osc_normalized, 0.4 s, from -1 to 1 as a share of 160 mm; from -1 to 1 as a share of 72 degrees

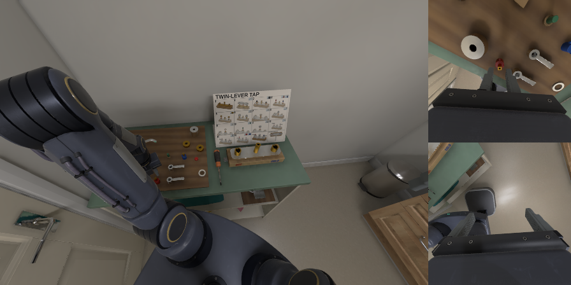R 331 -350 1287, 0 0 -100, 0 -100 0, 110. L 204 420 945, 0 0 -100, 84 -55 0, 26. Base. Head 25 52. Camera 40 33 1584, 56 27 -78, 43 -90 0

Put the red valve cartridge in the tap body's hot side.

[0.000, 0.000, 0.000, 0.000, 0.000, 0.000, -1.00, 0.002, 0.002, -0.024, -0.004, 0.001, -0.001, 0.54, 0.000, 0.000, 0.000, 0.000, 0.000]
